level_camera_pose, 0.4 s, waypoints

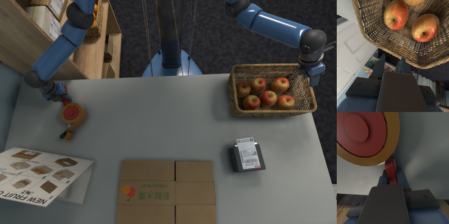R -571 856 346, -1 100 1, -95 -1 -32, 26. L 599 705 364, 52 82 -23, -8 31 95, 41. Base. Camera 879, -3 95 30, 100 3 0
R357714336499600501405499468026 L650676341552582477492531595041 B500500500

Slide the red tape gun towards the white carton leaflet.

R358714337500600500401500514000
